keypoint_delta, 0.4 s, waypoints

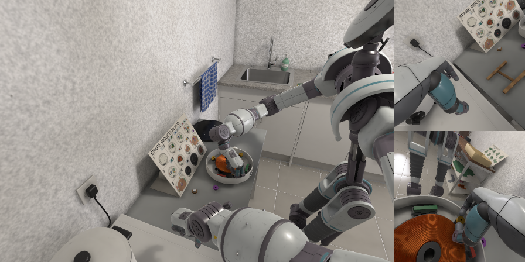R 173 873 849, 1 100 1, 52 0 -85, 12, tips 24 33 133, 27 76 136, 9 55 92. L -66 747 432, -1 100 0, 77 1 -63, 50, tips 21 -10 153, 21 -106 155, 8 -54 93. Base. Camera 1702, -2 56 83, 100 4 0

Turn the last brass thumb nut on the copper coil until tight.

R498504503522500501478500503t500504499i500497500m500500497 L499500501497500502505500497t500500500i500500500m500500499 B500500500
